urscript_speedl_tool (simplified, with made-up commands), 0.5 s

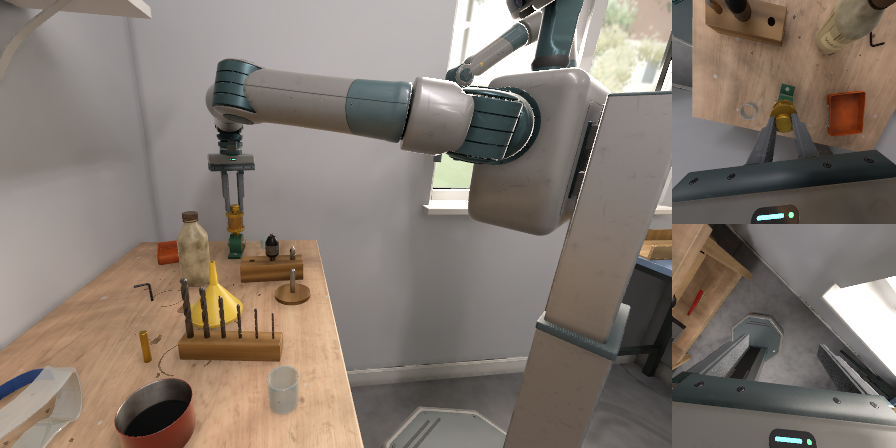R 396 83 1073, 0 100 0, 74 0 67, 128. L -314 252 928, 0 100 0, -87 0 -50, 28. Base. Camera 407, 1 30 95, 100 -4 0

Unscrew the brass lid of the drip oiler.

right: speedl(in_tool([0.000, 0.000, 0.000, 0.00, 0.00, 0.00]), a=5)
right: rq_move(0)
left: speedl(in_tool([-0.002, 0.000, 0.000, -0.01, 0.01, -2.07]), a=5)
left: rq_move(254)
set_base([0.000, 0.000, 0.000])
